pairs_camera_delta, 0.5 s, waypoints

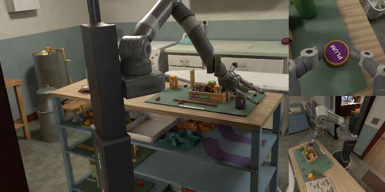R 503 -13 1688, 63 50 60, 60 19 -78, 40, tips 0 -33 175, 30 119 162, 0 30 177, -30 119 162. Base. Camera 645, -8 -95 -31

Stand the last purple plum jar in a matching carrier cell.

position x=-3 y=-35 z=-12 grip=-15 thumb thumb_x=+0 thumb_y=+19 thumb_z=-5 index index_x=+0 index_y=-12 index_z=+8 middle middle_x=+0 middle_y=-27 middle_z=-9 ring ring_x=+0 ring_y=-15 ring_z=+10 | base forward=+0 left=+0 turn_left=+0.0
